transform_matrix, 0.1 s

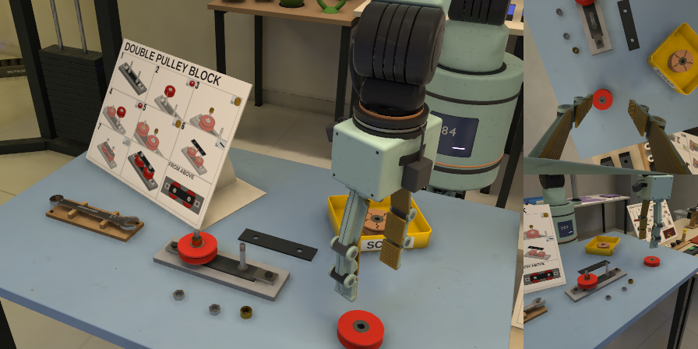R 916 -31 113, -2 0 -100, -91 42 2, 90. Camera 1529 75 635, -78 -36 -52, -42 91 0
matrix: -0.418 -0.908 -0.023 0.916 -0.908 0.418 0.001 -0.031 0.009 0.021 -1.000 0.113; gripper: 0.090

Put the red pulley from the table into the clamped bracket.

matrix: -0.386 -0.922 -0.004 0.942 -0.922 0.386 0.000 -0.026 0.002 0.003 -1.000 0.085
